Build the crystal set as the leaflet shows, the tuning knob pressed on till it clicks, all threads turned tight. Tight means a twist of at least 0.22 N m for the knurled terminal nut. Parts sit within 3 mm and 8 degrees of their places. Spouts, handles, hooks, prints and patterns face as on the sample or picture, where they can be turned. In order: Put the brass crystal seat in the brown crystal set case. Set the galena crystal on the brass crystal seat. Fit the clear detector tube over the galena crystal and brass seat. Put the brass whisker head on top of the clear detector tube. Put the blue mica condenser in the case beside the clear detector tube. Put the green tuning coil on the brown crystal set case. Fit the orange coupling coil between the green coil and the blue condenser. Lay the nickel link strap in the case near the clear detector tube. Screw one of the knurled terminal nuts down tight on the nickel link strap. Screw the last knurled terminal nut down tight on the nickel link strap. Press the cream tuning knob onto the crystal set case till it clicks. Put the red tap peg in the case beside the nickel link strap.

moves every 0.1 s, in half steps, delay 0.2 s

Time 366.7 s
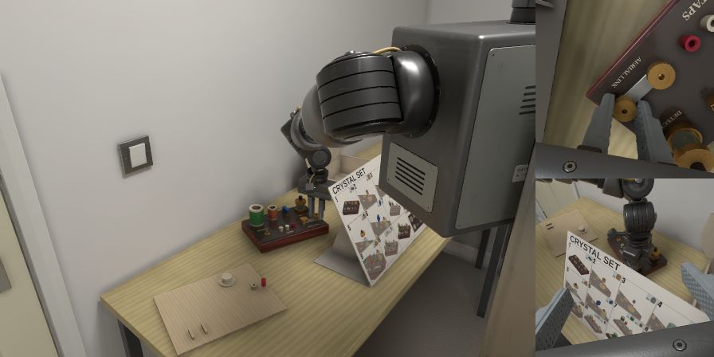C524 R602577524416554501492486599110e712564501 L538662534500600500423500564022e525571478

L501500498500610500500
L501500498500608500500
L501500498502608501500
L501500498502610501500
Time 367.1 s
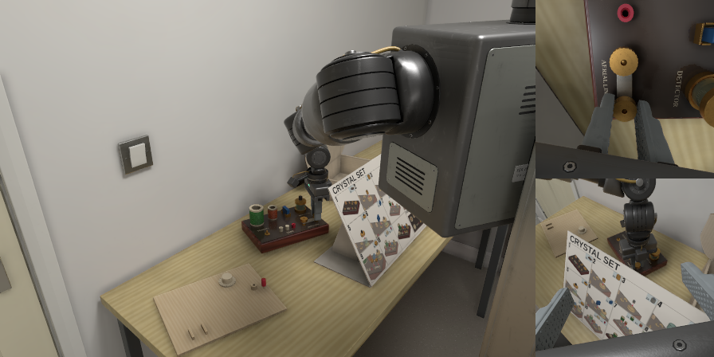C524 R602577524416554501492486599110e712564501 L538662534500600500489500599022e527569479

L501500498500608500500
L501500498499608502500
L501500498499608502500
L501500498499610502500
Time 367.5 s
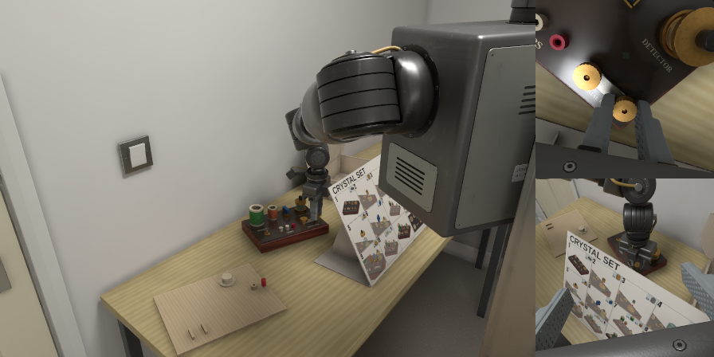C524 R602577524416554501492486599110e712564501 L538662534501600500567499574022e528568480

L501500498500608500500
L501500498500608500500
L500500497500608500500
L500500497500608500500
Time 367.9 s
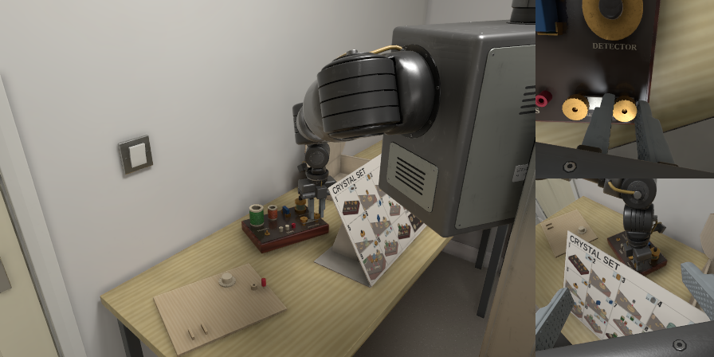C524 R602577524416554501492486599110e712564501 L538662535500600500599500516022e529567481

L500500497499590502500
L498500499499572502494
L502504501500554500500
L502508501500546500500
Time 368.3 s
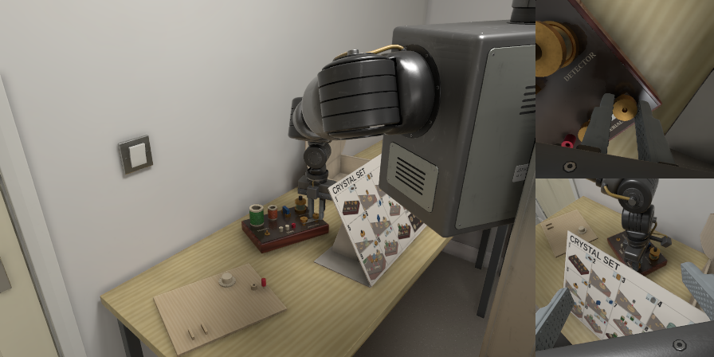C524 R602577524416554501492486599110e712564501 L538662534500600500585500448023e528565481

L500510500500552500500
L500510500500564500500
L500510500500570500500
L500510500500572500500
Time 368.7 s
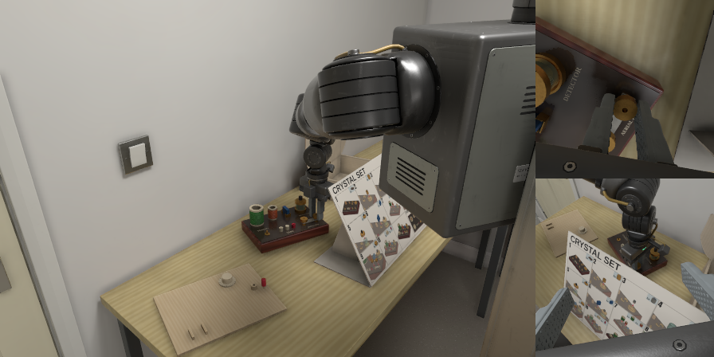C524 R602576524416554501492486599110e712564501 L538662534500600500561500421022e529564482

L501508498500572500500
L500508500500572500500
L500508500500564500500
L498506499500554500500
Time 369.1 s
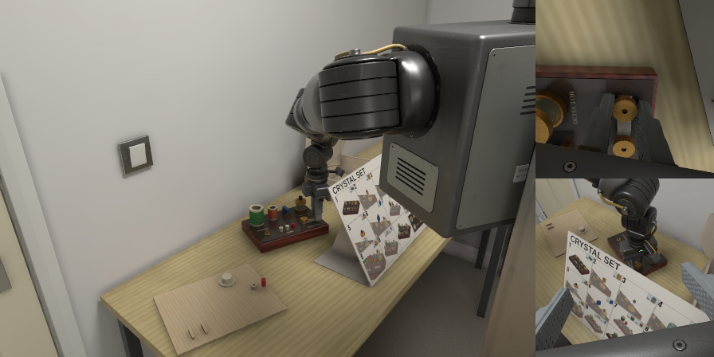C524 R602577524416554501492486599110e712564501 L538663534500600500512500401023e527561483

L498506499501532498500
hold
L498506499500504500500
hold
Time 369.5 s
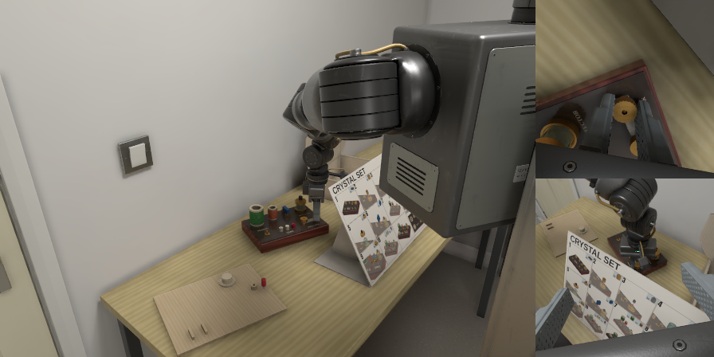C524 R602577524416554501492486599110e712564501 L538663534500600500482500402022e526560483

hold
L500500500500502500510
L500496500500498500500
L500494500500482500500
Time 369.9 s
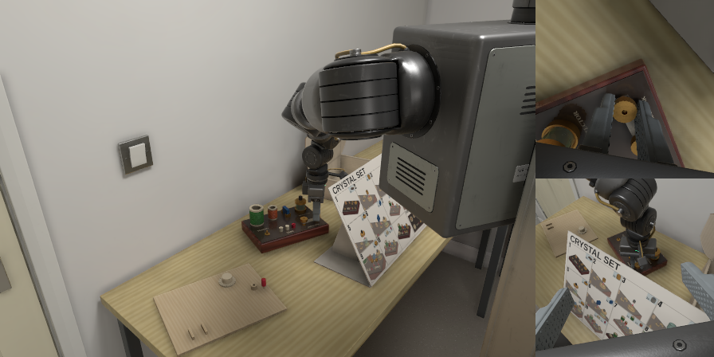C524 R602577524416554501492486599110e712564501 L538663534500600500481500402022e526560483

L498496499500460500500
L500498497500434500500
L500500500500416500500
L499500502500408500500
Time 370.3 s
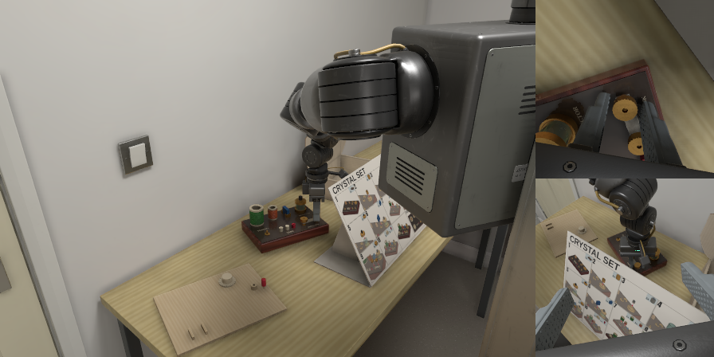C524 R602577524416554501492486599110e712564501 L538662534500600500493500400032e525559483

L500502500500408500500
L500500500500408500500
L498500499500410500500
L498500499500422500500
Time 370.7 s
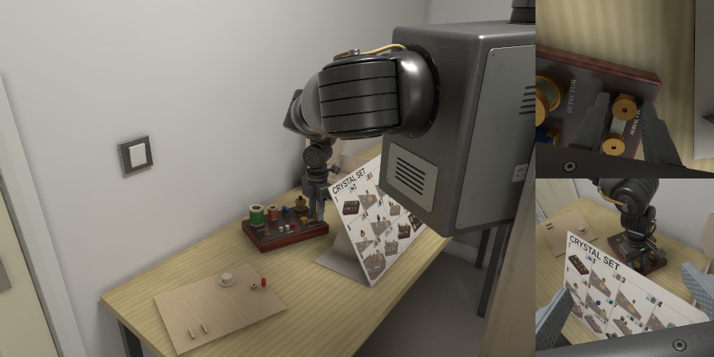C524 R602577524416554501492486599110e712564501 L538662534500600500559500419032e526563482

L500498500500442500485
L501500498500466500500
L501500498500486500500
L500500500
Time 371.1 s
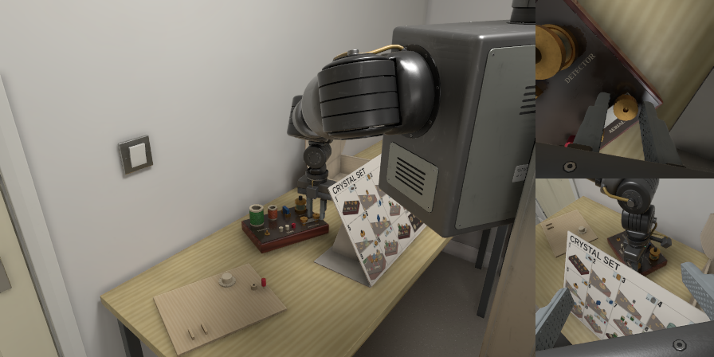C524 R602577524416554501492486599110e712564501 L538662534500600500589500454032e527565481

hold
hold
hold
hold
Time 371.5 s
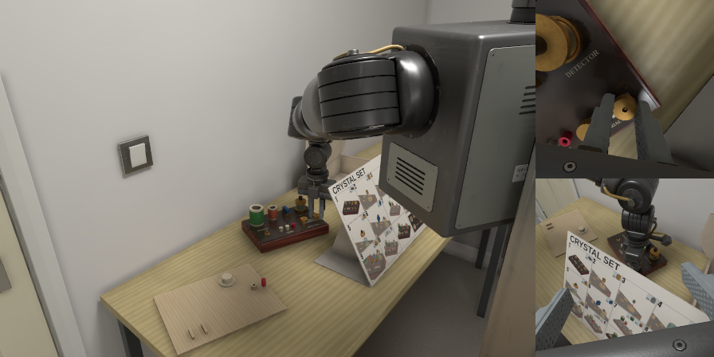C524 R602577524416554501492486599110e712564501 L538662534500600500591500459022e527565481

L500506500500516500500
L500510500500534500500
L500510500500558500500
L500510500500576500500
L498510499500578500500
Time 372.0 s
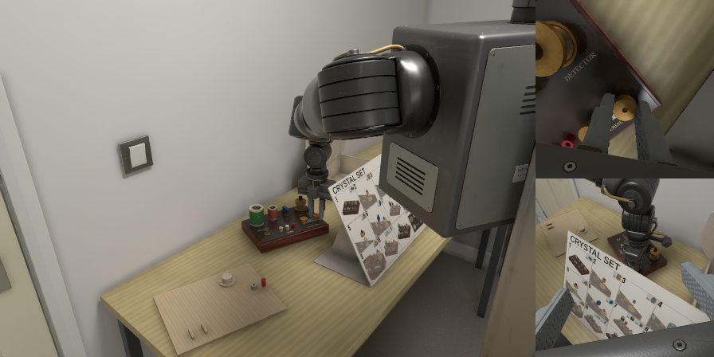C524 R602576524416554501492486599110e712564501 L538662534500600500587500451022e528565481

L500510497500568500500
L498508499500542500500
L498508499499520502500
hold
